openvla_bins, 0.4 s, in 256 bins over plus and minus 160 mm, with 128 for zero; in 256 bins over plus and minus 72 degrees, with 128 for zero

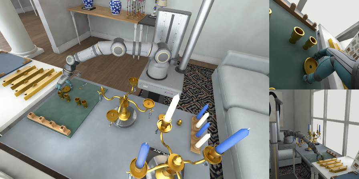R -478 -3 879, -6 71 70, -76 42 -49, 59, tips 13 4 104, 20 76 106, 6 75 105. Base. Camera 656, 7 -71 -70

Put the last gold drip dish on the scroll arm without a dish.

128 128 128 129 128 128 157 128 128 128 128 123 128 127 127 128 128 128 128
